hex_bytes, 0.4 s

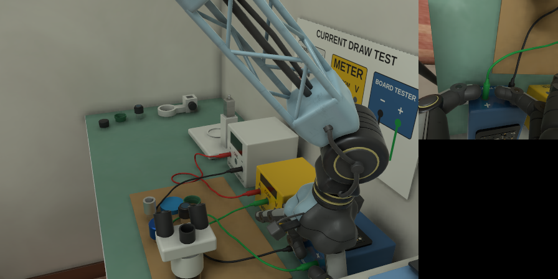R 164 516 531, -7 97 21, -36 -22 90, 22, tips 0 -24 157, 30 120 161, 0 21 160, -30 121 160. Camera 1321, -1 45 89, 100 1 0

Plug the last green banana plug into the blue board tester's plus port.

83D84371483F79A799DC48008008008008167EF8008008008008107FA
